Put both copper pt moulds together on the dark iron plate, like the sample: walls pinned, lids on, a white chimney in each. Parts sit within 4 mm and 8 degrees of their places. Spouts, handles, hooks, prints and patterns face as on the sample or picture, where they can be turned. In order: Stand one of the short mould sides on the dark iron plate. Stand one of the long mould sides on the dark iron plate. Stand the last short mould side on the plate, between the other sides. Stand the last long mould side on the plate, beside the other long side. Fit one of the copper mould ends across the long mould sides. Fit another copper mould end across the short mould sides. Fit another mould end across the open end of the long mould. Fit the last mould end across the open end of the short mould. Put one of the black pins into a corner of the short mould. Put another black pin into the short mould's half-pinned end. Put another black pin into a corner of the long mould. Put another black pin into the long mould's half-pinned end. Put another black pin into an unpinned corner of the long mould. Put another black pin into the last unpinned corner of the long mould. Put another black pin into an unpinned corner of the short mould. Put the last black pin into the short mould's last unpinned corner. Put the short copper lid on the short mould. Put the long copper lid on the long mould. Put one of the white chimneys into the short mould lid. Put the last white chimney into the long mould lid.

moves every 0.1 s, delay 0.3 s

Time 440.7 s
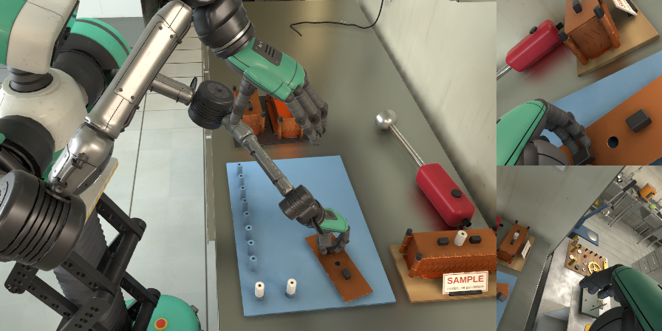C543 R508603385500600500598500482096t515488623i521606624m504606625r487607622l472604602e435604339 L551738433500600499408500461014t515468625i524438625m506438626r490460566l479461559e476670490

Lt501486494i498507497m500508496r500500498l500500498
Lt502479491i498513496m499513495r500500497l501500497
Lt502477490i498513495m499513494
Lr500500497l501499497
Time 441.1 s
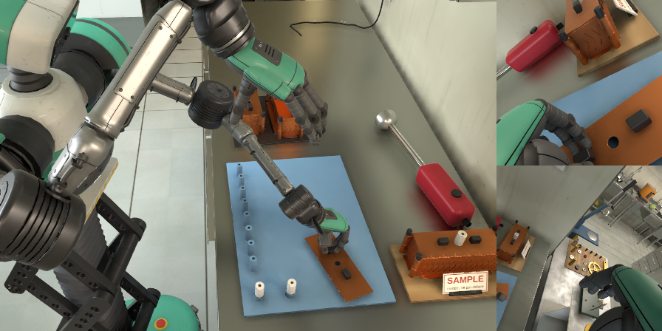C543 R508603385500600500598500482096t515488623i521606624m504606625r487607622l472604602e435604339 L551738433500600499408499461011t515465625i524439626m506439626r490460566l479461559e476670490

L500498499m500511495r500500497
L500494499i498511496l500500498
L500488500r500500497l500500498
L500481501
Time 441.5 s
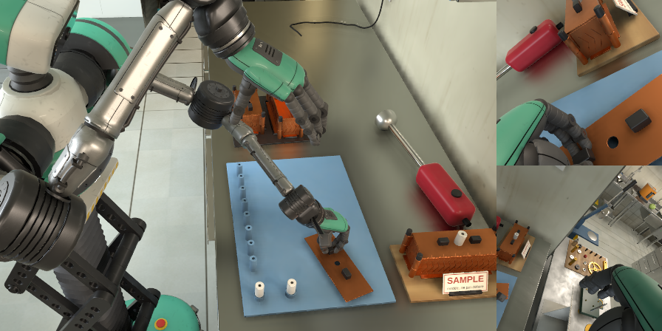C543 R508603385500600500598500482096t515488623i521606624m504606625r487607622l472604602e435604339 L551739433500600499408499461009t515465624i524441625m506441625r490460562l479460555e476670490

L500473502r500499497l500499498
L499467506e506485514
L497467519
L495471534499501500500r499499498l500499499
